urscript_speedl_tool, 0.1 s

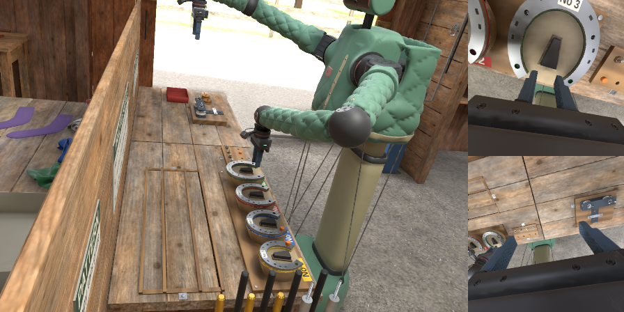R -135 294 1808, 0 100 0, -20 0 98, 110. L 201 708 1400, 0 100 -1, -25 1 97, 31. Base. Camera 1664, 7 44 89, 99 -15 0

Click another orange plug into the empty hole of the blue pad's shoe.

speedl(in_tool([0.000, 0.003, 0.001, 0.00, 0.00, 0.00]), a=5) # right
rq_move(0) # right
speedl(in_tool([-0.018, 0.282, 0.023, -0.02, 0.00, 0.11]), a=5) # left
rq_move(184) # left
set_base([0.000, 0.000, 0.00])
